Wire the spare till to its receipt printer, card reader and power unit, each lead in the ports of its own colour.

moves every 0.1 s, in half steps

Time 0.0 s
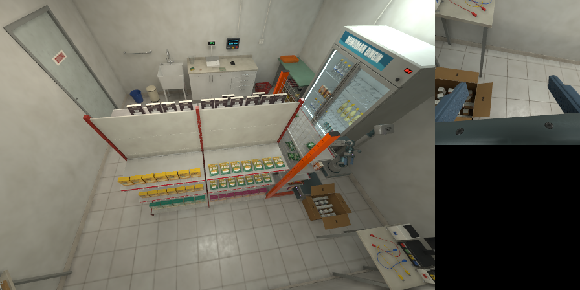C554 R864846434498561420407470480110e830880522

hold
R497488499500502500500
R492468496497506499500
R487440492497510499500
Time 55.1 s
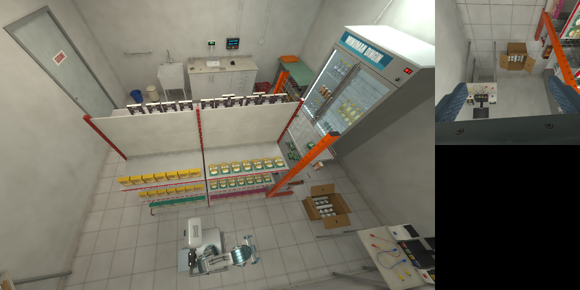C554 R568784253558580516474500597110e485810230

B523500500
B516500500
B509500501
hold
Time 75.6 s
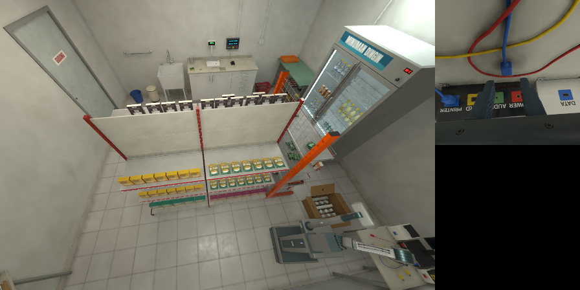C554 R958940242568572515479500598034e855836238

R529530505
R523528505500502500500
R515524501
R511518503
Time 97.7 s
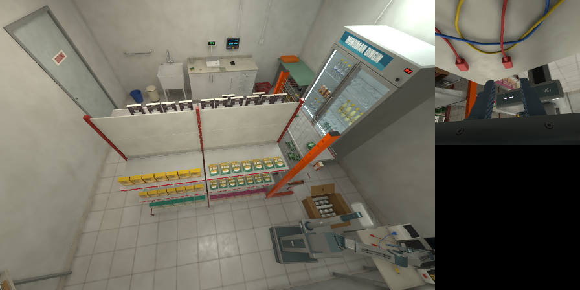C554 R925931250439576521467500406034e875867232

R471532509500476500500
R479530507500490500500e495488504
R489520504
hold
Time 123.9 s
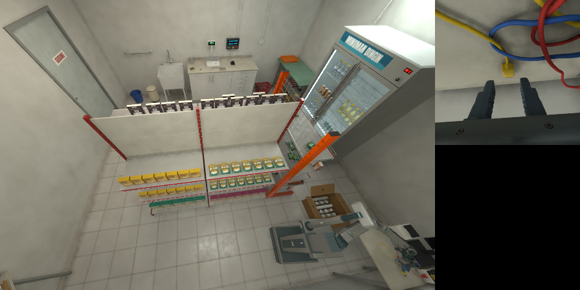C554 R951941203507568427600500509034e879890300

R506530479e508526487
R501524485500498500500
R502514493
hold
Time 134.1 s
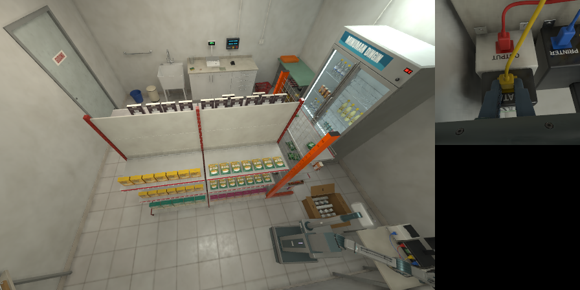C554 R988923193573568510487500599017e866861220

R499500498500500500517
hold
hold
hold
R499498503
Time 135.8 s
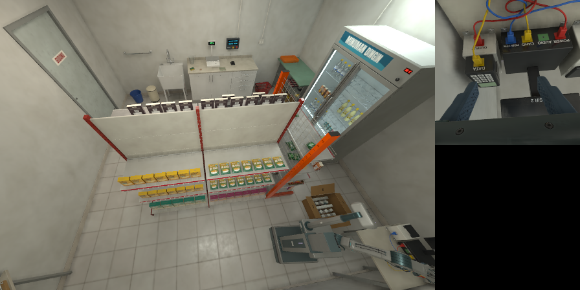C554 R955896209572569510487500599080e835825232

hold
hold
hold
hold
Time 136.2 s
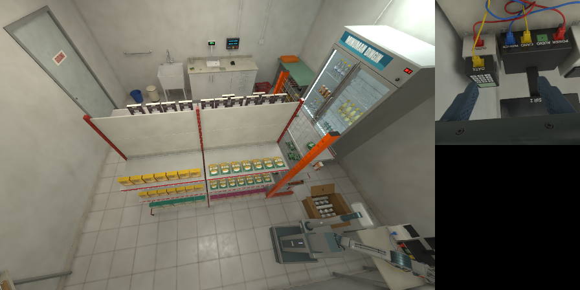C554 R955897209572569510487500599080e835825232

hold
hold
hold
hold
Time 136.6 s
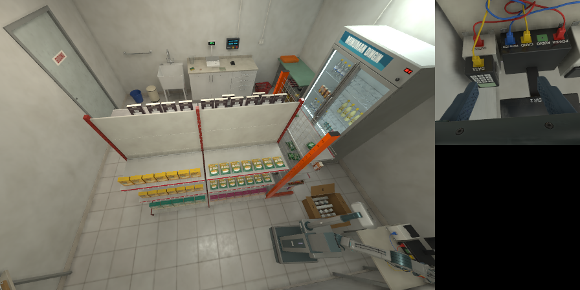C554 R955897209572569510487499599080e835825232

done
